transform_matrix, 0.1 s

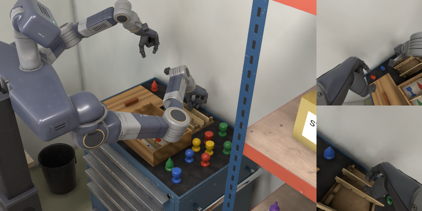R 690 -65 65, -3 0 -100, 100 0 -3, 14, tips 15 32 124, 24 61 126, 6 61 125, -10 40 66, -22 40 59. L 579 107 297, 0 0 -100, -100 0 0, 24, tips 15 -20 124, 15 -74 125, 6 -43 74, -10 -40 66, -22 -39 60. Base. Camera -350 -1043 1090, 53 62 -58, 76 -65 0
right matrix: 0.002 1.000 -0.028 0.690 1.000 -0.002 -0.003 -0.065 -0.003 -0.028 -1.000 0.065; gripper: 0.014; thumb: 0.015 0.032 0.124; index: 0.024 0.061 0.126; middle: 0.006 0.061 0.125; ring: -0.010 0.040 0.066; little: -0.022 0.040 0.059
left matrix: 0.000 -1.000 -0.002 0.579 -1.000 0.000 0.001 0.107 -0.001 0.002 -1.000 0.297; gripper: 0.024; thumb: 0.015 -0.020 0.124; index: 0.015 -0.074 0.125; middle: 0.006 -0.043 0.074; ring: -0.010 -0.040 0.066; little: -0.022 -0.039 0.060
base: 0.000 0.000 0.000

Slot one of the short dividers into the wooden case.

right matrix: 0.011 1.000 -0.029 0.690 1.000 -0.011 -0.003 -0.064 -0.003 -0.029 -1.000 0.053
left matrix: 0.000 -1.000 -0.003 0.580 -1.000 0.000 0.002 0.107 -0.002 0.003 -1.000 0.297; thumb: 0.015 -0.019 0.125; middle: 0.006 -0.044 0.073; little: -0.021 -0.039 0.060
